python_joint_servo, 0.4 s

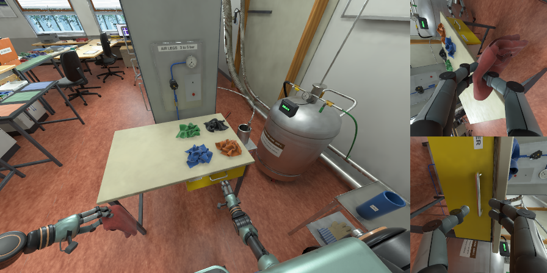R joints -10 1 65 -3 25 3, 519 -238 722, 99 2 -17, 17 1 99, 34, tips 0 -25 145, 12 26 146, -12 26 146. L joints -23 62 107 109 -45 -72, 429 303 901, 40 -69 -60, -30 52 -80, 2, tips 0 12 146, 12 -7 149, -12 -7 148. Torso joints 740. Base. Head -15 42. Camera 133 -20 1508, 72 -19 -67, -26 -97 0
right.servo_j([-0.168, 0.012, 1.129, -0.048, 0.439, 0.050])
right.gripper.move(0.034)
right.move_thumb(0.000, -0.025, 0.145)
right.move_index(0.012, 0.026, 0.146)
right.move_middle(-0.012, 0.026, 0.146)
left.servo_j([-0.409, 1.083, 1.871, 1.894, -0.790, -1.262])
left.gripper.move(0.002)
left.move_thumb(0.000, 0.012, 0.146)
left.move_index(0.012, -0.007, 0.149)
left.move_middle(-0.012, -0.007, 0.148)
torso.move(0.740)
base.move(0.000, 0.000, 0.000)
head.move(-0.261, 0.734)

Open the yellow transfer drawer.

right.servo_j([-0.001, 0.010, 0.917, -0.067, 0.485, 0.061])
right.gripper.move(0.029)
right.move_thumb(0.000, -0.024, 0.145)
right.move_index(0.012, 0.023, 0.146)
right.move_middle(-0.012, 0.023, 0.147)
left.servo_j([-0.410, 1.084, 1.872, 1.895, -0.788, -1.262])
left.gripper.move(0.000)
left.move_thumb(0.000, -0.014, 0.131)
left.move_index(0.012, 0.017, 0.136)
left.move_middle(-0.012, 0.014, 0.136)
